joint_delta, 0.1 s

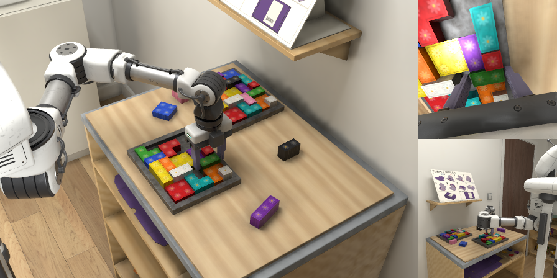R joints -62 93 88 119 -93 -91 33, 668 18 52, 0 0 -100, 100 -1 0, 62. Torso joints 630. Base. Camera 148 -792 953, 41 64 -65, 84 -54 0

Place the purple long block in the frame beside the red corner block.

R512514473494475483487500 B500500500
